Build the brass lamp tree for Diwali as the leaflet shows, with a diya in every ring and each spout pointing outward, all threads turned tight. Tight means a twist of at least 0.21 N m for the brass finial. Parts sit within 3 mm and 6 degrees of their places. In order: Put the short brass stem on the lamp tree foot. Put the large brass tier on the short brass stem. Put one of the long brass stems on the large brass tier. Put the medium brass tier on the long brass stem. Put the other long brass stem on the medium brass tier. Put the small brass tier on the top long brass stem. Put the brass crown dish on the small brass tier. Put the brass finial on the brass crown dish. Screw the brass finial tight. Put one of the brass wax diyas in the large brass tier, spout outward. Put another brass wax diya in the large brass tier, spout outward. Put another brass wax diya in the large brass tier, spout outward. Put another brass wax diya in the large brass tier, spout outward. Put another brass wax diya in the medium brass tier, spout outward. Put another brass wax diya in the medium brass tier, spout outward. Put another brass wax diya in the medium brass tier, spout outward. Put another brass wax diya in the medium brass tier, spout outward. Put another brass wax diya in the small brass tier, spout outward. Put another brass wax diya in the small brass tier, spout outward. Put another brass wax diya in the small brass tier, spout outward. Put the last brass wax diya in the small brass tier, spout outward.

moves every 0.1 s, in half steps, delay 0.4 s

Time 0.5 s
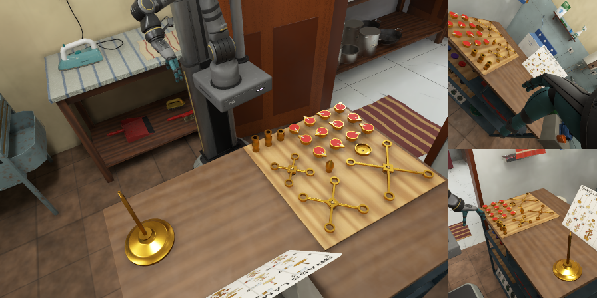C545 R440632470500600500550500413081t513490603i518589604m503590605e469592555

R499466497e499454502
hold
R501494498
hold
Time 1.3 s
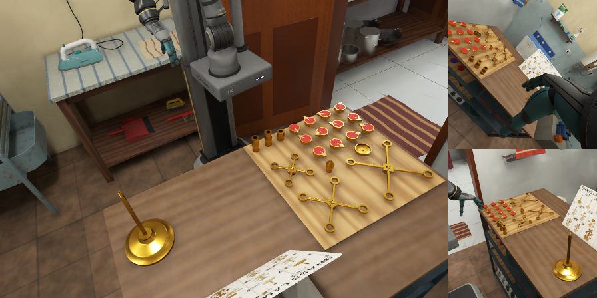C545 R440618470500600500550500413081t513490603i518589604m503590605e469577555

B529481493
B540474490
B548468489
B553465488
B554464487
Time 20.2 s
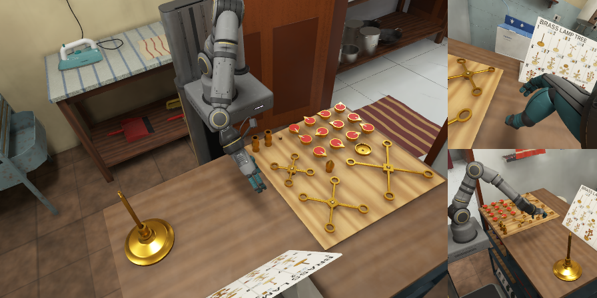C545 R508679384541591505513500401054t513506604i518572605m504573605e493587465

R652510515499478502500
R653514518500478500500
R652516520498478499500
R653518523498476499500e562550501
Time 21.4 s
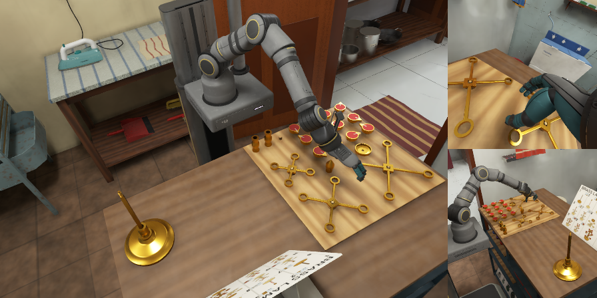C545 R578686392534592519547501412054t513506604i518572605m504573605e518605466

R549534514
hold
hold
hold
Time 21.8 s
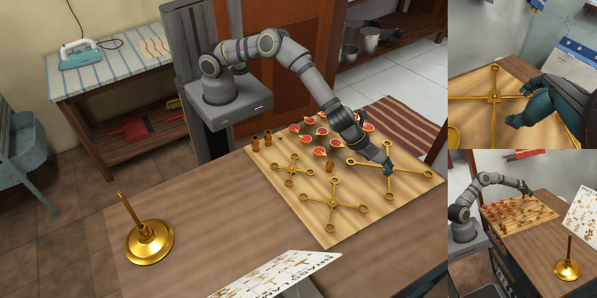C545 R599692398531592522557501418054t513506604i518572605m504573605e526617465

R498498499500500500500
hold
R498498499
hold
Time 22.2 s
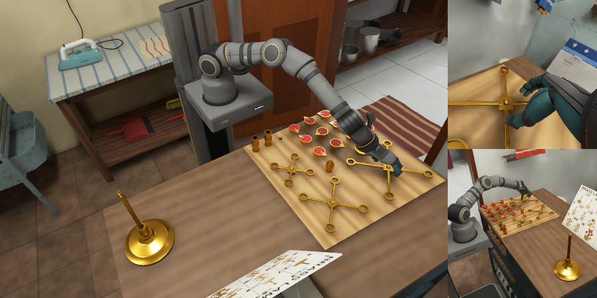C545 R606696400530592523560500420054t513506604i518572605m504573605e528624465

R500502500
R510512506
R522524515
R525534517
R522538515
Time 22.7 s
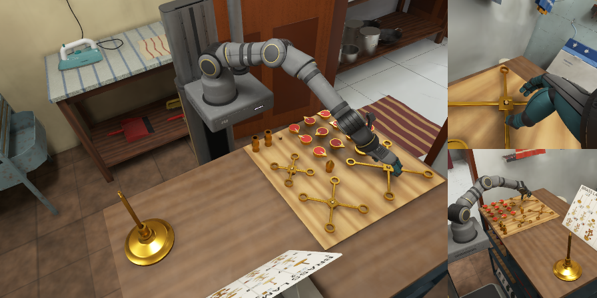C545 R606696400530592523560500420054t513506604i518572605m504573605e528624465

R512530507
hold
hold
R498500499t500504500i500497500m500497500
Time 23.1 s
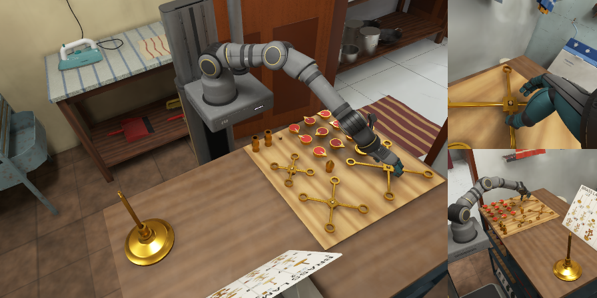C545 R608699401530592523560500420054t513506604i518572605m504573605e529627465

Rt500506500i500494500m500495500
Rt500506500m500495500
Rt500505500i500495500m500495500
Rt500504500i500495500m500495500
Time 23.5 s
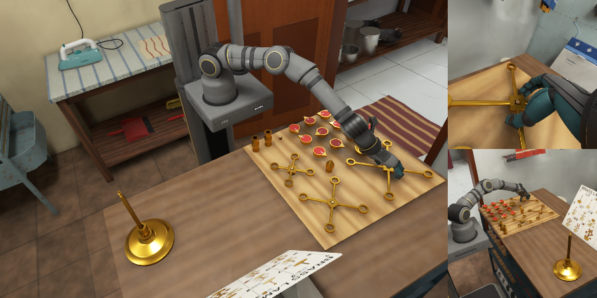C545 R610703402530592523560500420054t513506604i518572605m504573605e530630465

Rt500504500i500495500m500495500
Rt500504500i500496500m500495500
Rt500504500i500496500m500495500
Rt500499500i500496500m500495500
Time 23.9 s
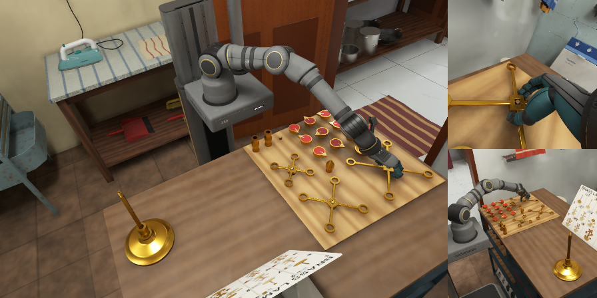C545 R610703402530592523560500420043t513512604i518566605m504568605e530630465

Ri500501500m500494500
Rt500505499i500498499m500499499
Rt501513498i500493498m500497498
Rt501515497i500491498m500497498
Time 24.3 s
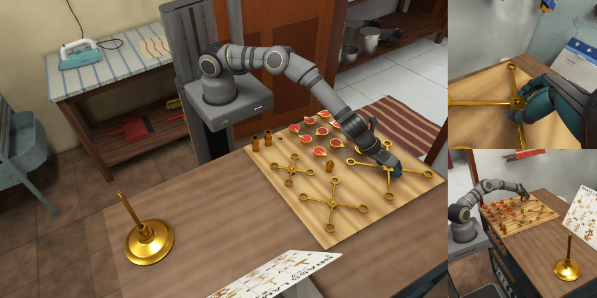C545 R610703402530592523560500420034t513515604i518561605m504562605e530630465

Rm500496499
Rt501513498i499491499m500496499
hold
hold
hold
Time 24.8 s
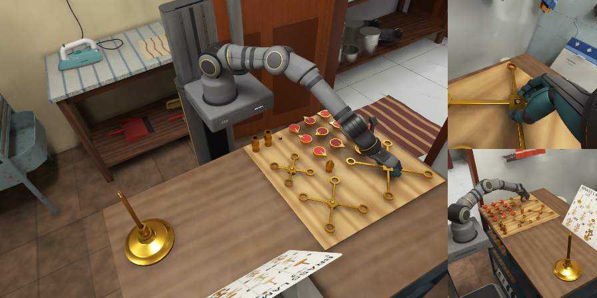C545 R610703402530592523560500420029t513518604i518560605m503558605e530630465

hold
hold
hold
R496498500
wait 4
R498494499i500490497
R498490499
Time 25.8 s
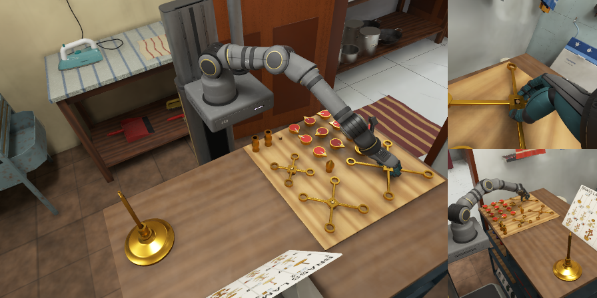C545 R610703402530592523560500420028t513518604i518560606m503558605e530630465

R498482499
R498474499t502514497
R498464499t502516496i499489497
R494454499t502518495i499487497m501496499e502476513
R476444493500508500500t502519495
R452436487500518500500
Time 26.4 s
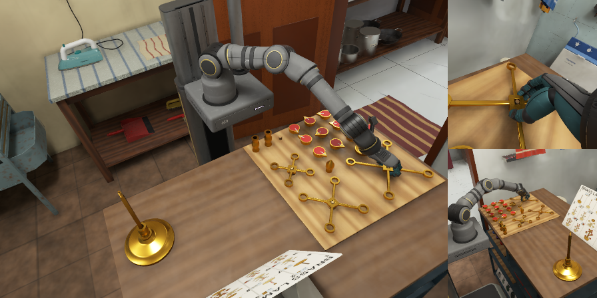C545 R610702402530592523560500420028t512518604i518559605m503557605e530629465

R422432476500532500500i499486496m500495499
R395430470500542500500
R379430466500548500500
R370432465500550500500
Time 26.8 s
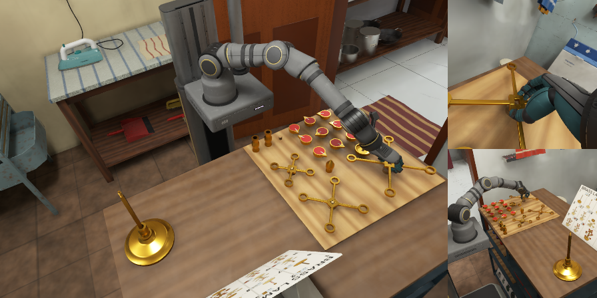C545 R609697402531592523560500420028t512518604i518560605m504558605e530625466

R366434465502552501500
R362434463502552501500e475438548
R361436462502554501500
R361436462500554500500
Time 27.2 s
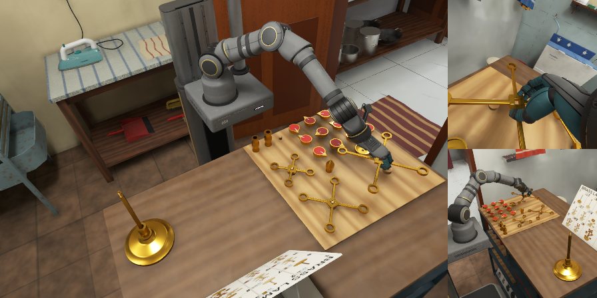C545 R596687398535592516543500410028t512518604i518559605m503557605e526611472

R360438464500554500500
R360440464500552500500
R357442464500552500500
R357444464500552500500e503494532
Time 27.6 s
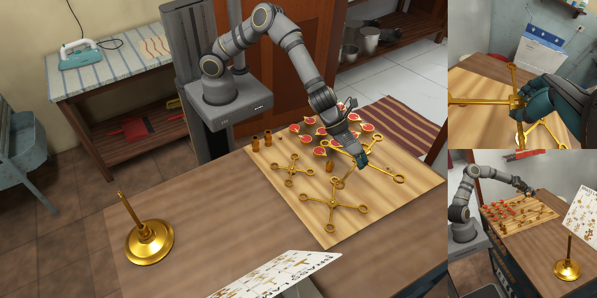C545 R579678393537592508521500402028t512518604i518559605m503557605e522600479

R357442464499552502500
R360442464501552503500
R360442464499552502500
R360444464500552500500
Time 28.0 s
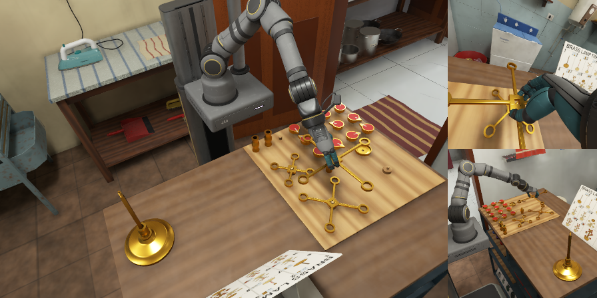C545 R555668387539592496490500401028t512518604i518559605m503557605e519595485

R357446464500550500500
R357446464500550500500
R358446467499550502500
R359446468499550502500e511524460
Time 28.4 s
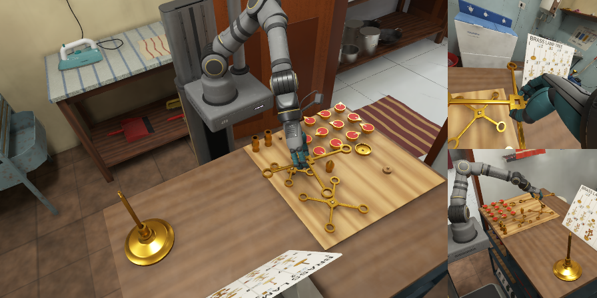C545 R534659381536592486463500407028t512518604i518559605m503557605e520595488

R358448470501550503500
R358450470500550500500t503518495
R356452471500550500500
R356452471500550500500
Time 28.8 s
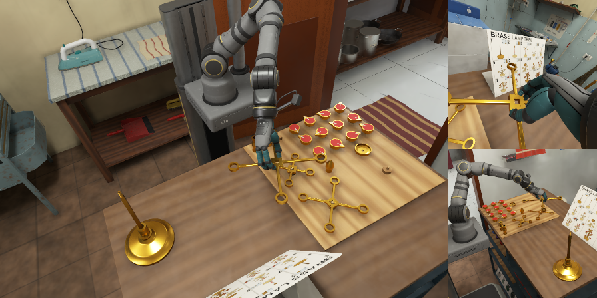C545 R515652376532592478443501418028t512518604i518559605m503557605e521597485

R355454475500548500500
R354458477499548502500
R353462479499546502500
R353468479499546502500e454524419
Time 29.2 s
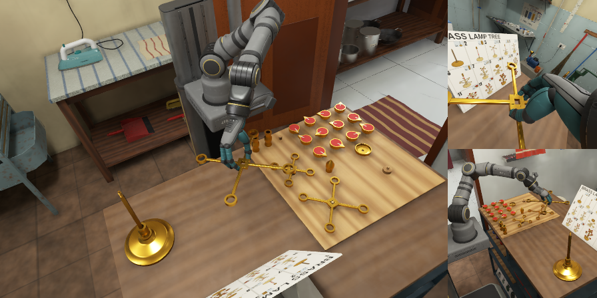C545 R490644371524592470421500439028t513518604i518559605m503557605e521600478

R352474478500546500500e446528414
R351482475500546500500
R352494473500546500500
R352504469500544500500
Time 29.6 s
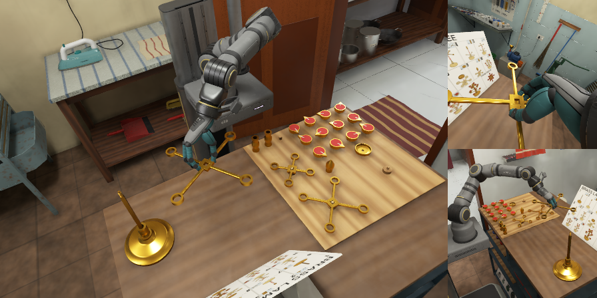C545 R467637367515592465408500461027t513519604i518559605m503557605e517602466

R355510468499544502500
R362514467499542502500
R382524472499536502500
R410530481498526499500
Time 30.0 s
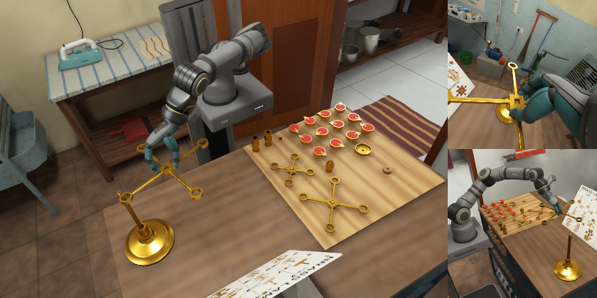C545 R444634363506593463401500484027t513519604i518559605m503557605e507607453

R444526489498516499500
hold
hold
hold
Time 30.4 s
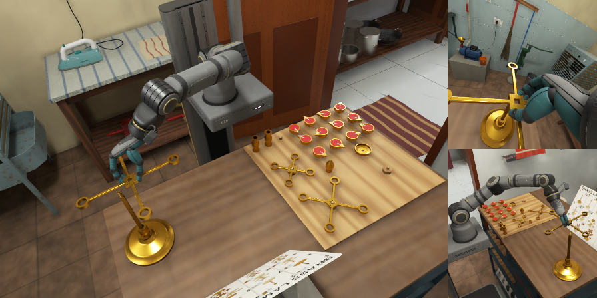C545 R423636358497593463400500507027t513519604i518559605m503557605e490613441

Rm501497499
hold
hold
hold
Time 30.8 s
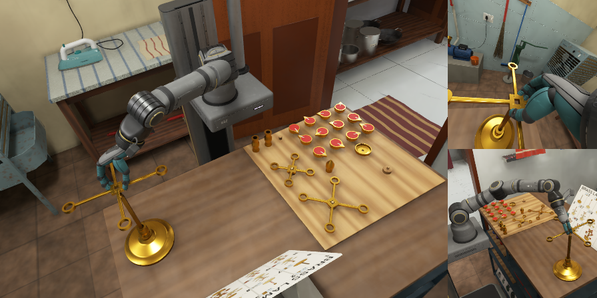C545 R416640356495593462401500514027t513519604i518559605m503557605e484616438

R502496501
hold
hold
R502496501503500502500
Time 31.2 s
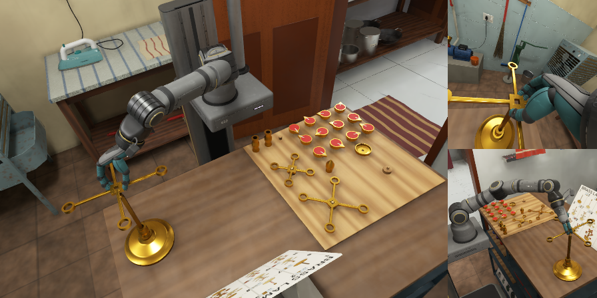C545 R416640356495592462401500514028t513519604i518560605m504558605e484616438

R502498501506498501500
R502500501511498501500
R500504500511496501500
R500512500
R500524500
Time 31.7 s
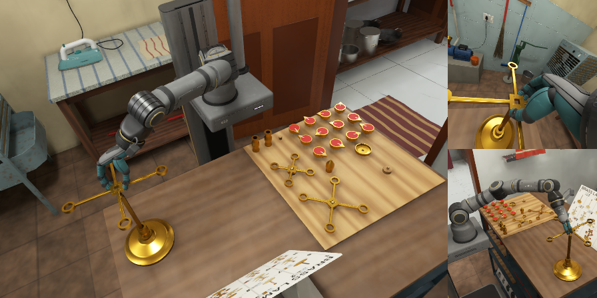C545 R416640356495593462401500514028t513519604i518560605m504558605e484616438

R502534501
R502540501
R502542501e517522494
R500538500e515522495
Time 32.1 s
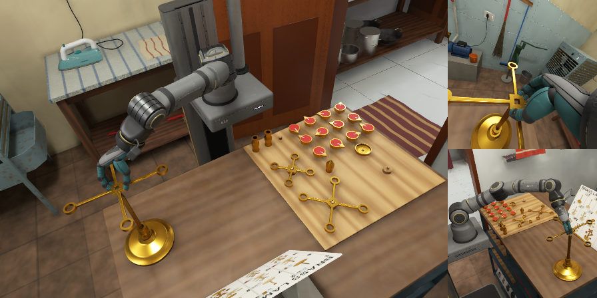C545 R416641356495594467401499512028t513519604i518560605m504558605e482616438

R500526500e509516496
R502516501t501517495i499485495
hold
hold
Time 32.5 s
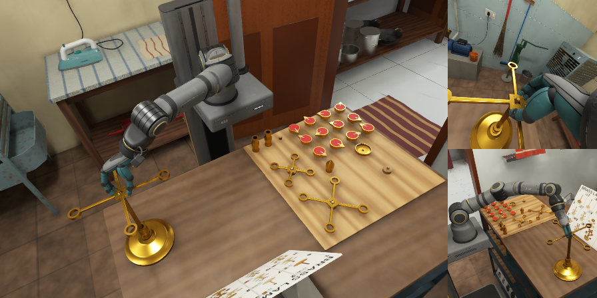C545 R416646356495594468401498512028t513519604i518560605m504558605e484618437

hold
hold
R502524501
R502552501
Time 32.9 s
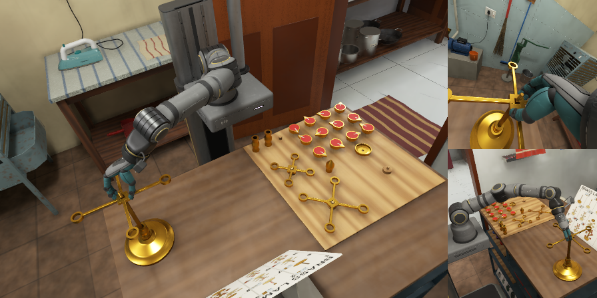C545 R416650356495594468401498512028t513519604i518560605m504558605e486620437

R502578501
R502590501
R502594501
R502596501
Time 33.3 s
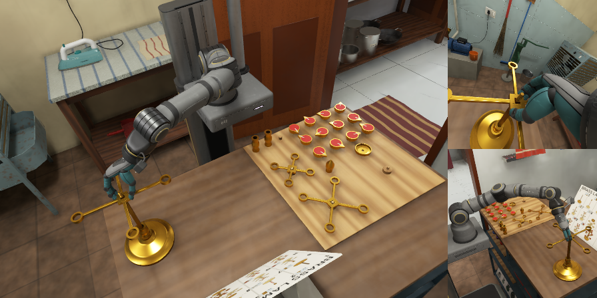C545 R416650356495594468401498512028t513519604i518560605m504558605e486621437

R502596501
R501594503
R501582503
R501566503e506536497
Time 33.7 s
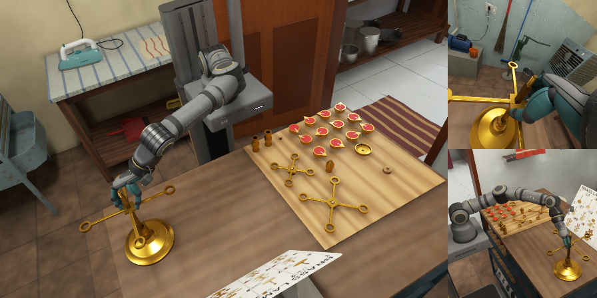C545 R416664356495594468401499512028t513519604i518560605m504558605e489625436

R502548501
R502534501
R502520501
hold
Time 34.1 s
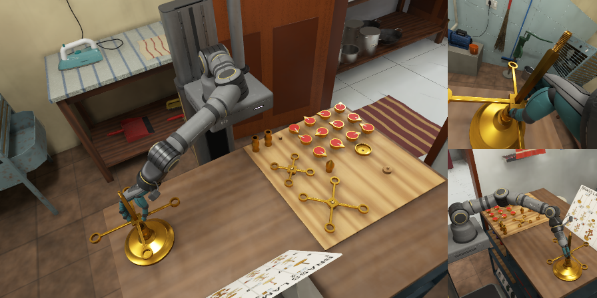C545 R416677356495594468401498512028t513519604i518560605m504558605e490631435

hold
hold
hold
Rt500509498i499492498m500498499
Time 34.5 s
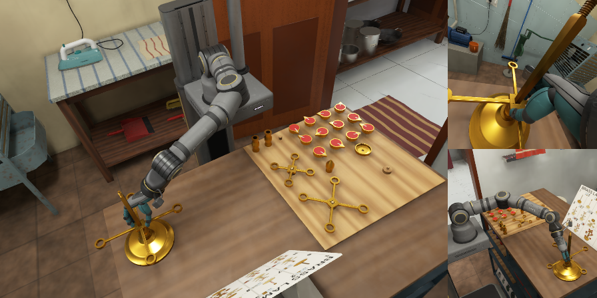C545 R416685356495594468401498512028t513519604i518560605m504558605e490635435

Rt499500500i500499500m500499500
Rt500499500i500501500m500501500
Rt500498500i500501500m500502500
Rt500498500i500502500m500502500
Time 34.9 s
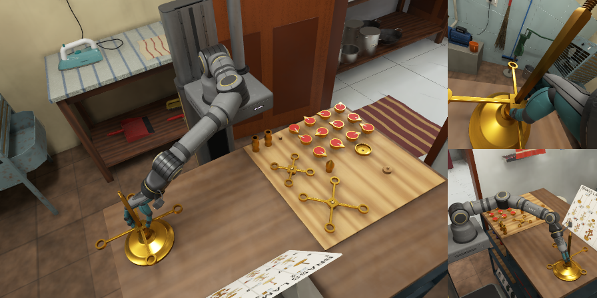C545 R416686356495594468401498512028t513519604i518560605m504558605e490635435

R500494500t500499500i500499500m500501500
R500474504500498500500t500498500i500501500m500502500
R500448509500494500500i500501500m500502500
R498418520500486500500
R499396530498478499500m500502500
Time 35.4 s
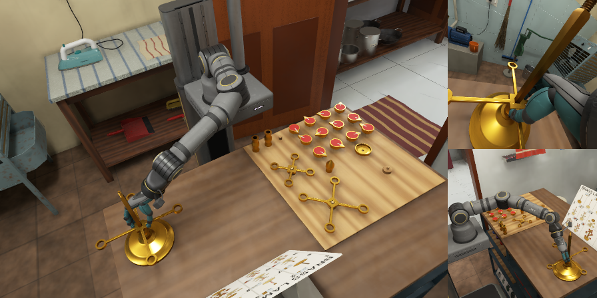C545 R416685356495594468401498512033t513517604i518563605m504560605e490635435

R501380539498470499500i500499500
R506374545498464499500e524392546
R518386545497458501500e524394555
R533408539497454501500
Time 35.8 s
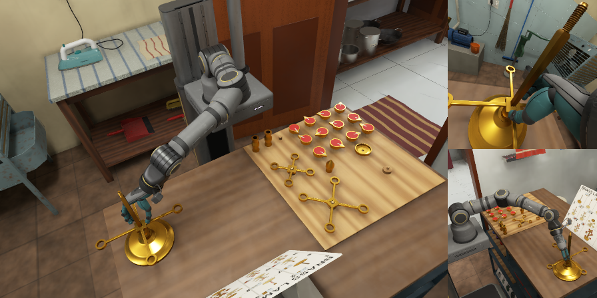C545 R416679357495594467400498509036t513515604i518564605m504562605e492631436

R549436535498450499500
R562460528498448499500i500501500
R569482524498448499500
R576494520498448499500
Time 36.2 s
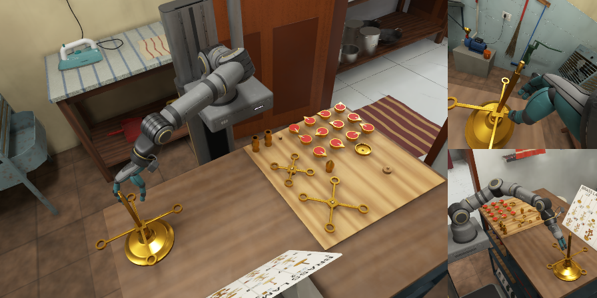C545 R417661363502594466400499492036t513515604i518564605m504564605e496615442

R581506516499448497500
R583512515499448497500
R585518512498448496500
R588520511498448496500
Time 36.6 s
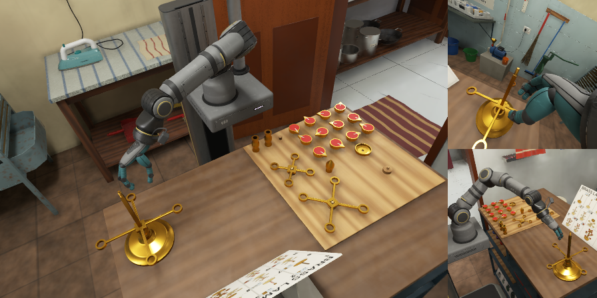C545 R426652368511593466406498466037t513515604i518564605m504564605e498601452

R589524509498448496500
R589524509499448497500e459466536
R589524509499448497500e462474527
R588524511499448497500e468482521
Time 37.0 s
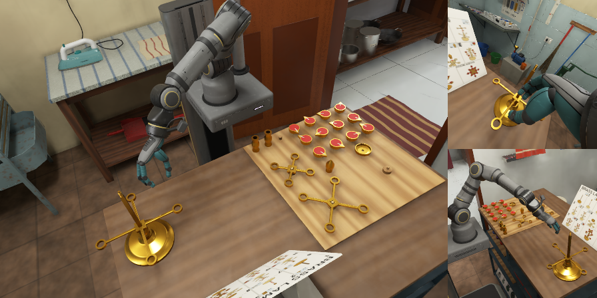C545 R439654371521593469419499441037t513515604i518564605m504564605e494590462

R589524514498448496500e470486515
R585524516498446496500
R580524521498446496500
R576526527500446496500
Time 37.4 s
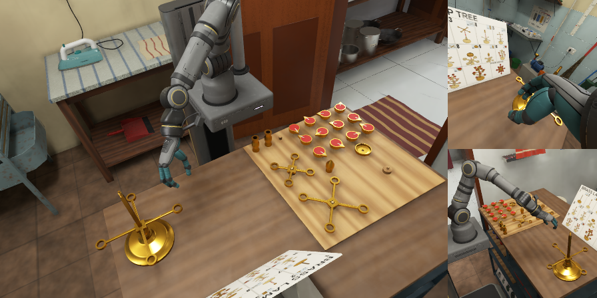C545 R453658373530592476438499421037t513515604i518564605m504564605e488584469

R572526532500448496500
R568524539500448496500
R565524544500448496500
R562524549500448496500
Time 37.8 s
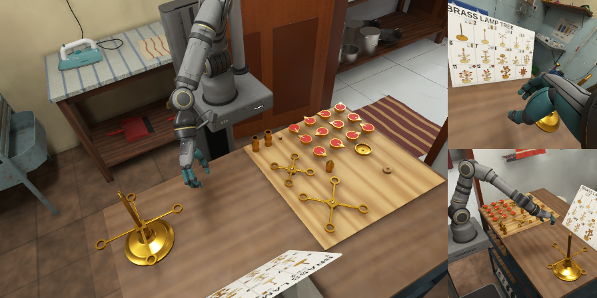C545 R466662375537592484462499407037t513515604i518564605m504564605e484582471

R558526556500448496500
R553524560500448496500
R547524566502448497500
R544524571502448497500
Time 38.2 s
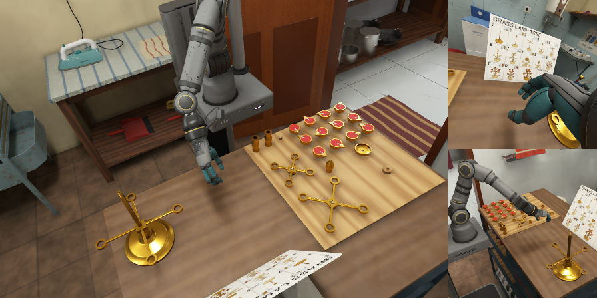C545 R477666381541591495489499401037t513515604i518564605m504564605e482582471

R541524578502448497500
R538524584502448497500
R535524589502448497500
R534524591502448497500
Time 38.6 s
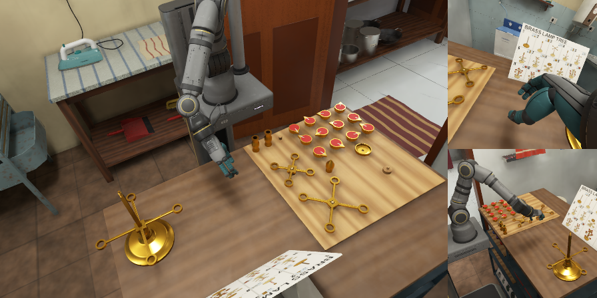C545 R486669390543590507517499401037t513515604i518564605m504564605e481582471

R531522591504448498500
R531522591504446498500
R533522592504446498500
R533524592504448498500
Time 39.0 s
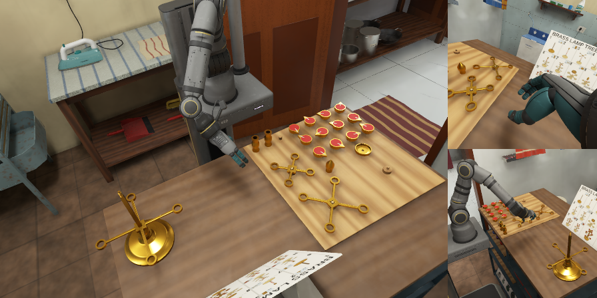C545 R492673403541589519543499410037t513515604i518564605m504564605e480581472

R531524591504448498500
R530526589504450498500
R526532575504458498500
R520538558503468499500
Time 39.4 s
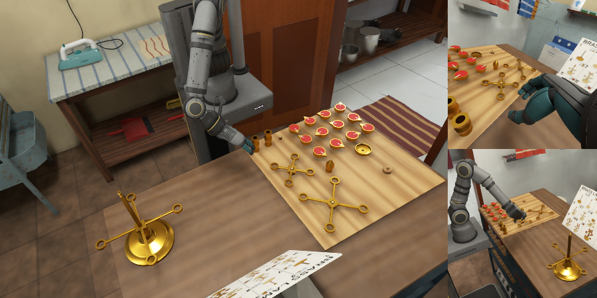C545 R497677418535589530567500425037t513515604i518564605m504564605e480581473

R512532535503480499500
hold
hold
hold
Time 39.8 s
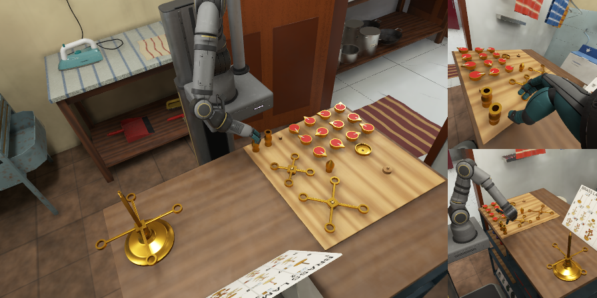C545 R501680431527588539582500443037t513515604i518564605m504564605e481581473

hold
hold
hold
R499500497
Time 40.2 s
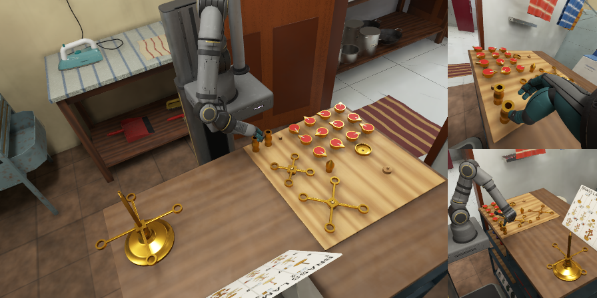C545 R503685437523587543588500453037t513515604i518564605m504564605e482582470

R499502497
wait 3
R506514513
R513530526t500502501i500497500m500497500e514506492
R514544529t500504501i500495500m500495500
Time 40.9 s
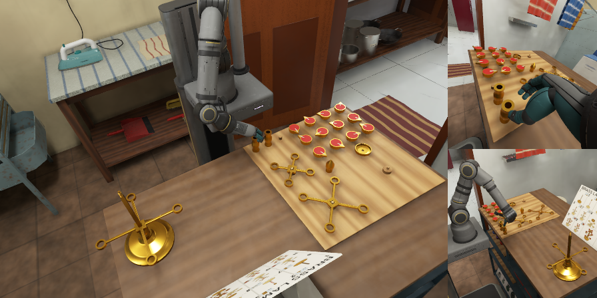C545 R503685437523587543588500453037t513515604i518564605m504564605e482583470

R510546522t500505500m500495500
R505534512t500505500i500495500m500495500
Rt499505500i500495500m500495500
Ri500495500m500495500
Rt500501500i500499500m500499500
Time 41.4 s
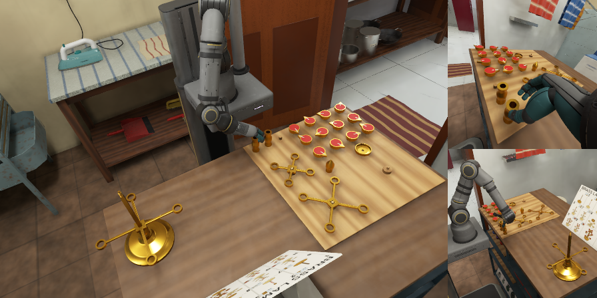C545 R504689439523587543588500453033t513516605i518562605m504561605e483583469

Rt500505498i499498499m500499499
Rt501510497i499496498m500497498
Rt501512497i499493498m500496498
hold
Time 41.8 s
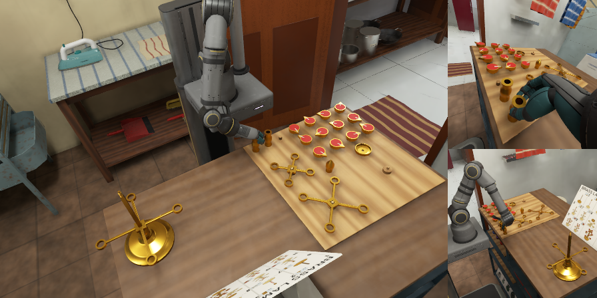C545 R505693441523587543588500453024t513520605i518557606m504556606e485585466

Rt501510498
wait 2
R498496499
R498490499
R500478500
R498466496500502500500
R490456481500508500500
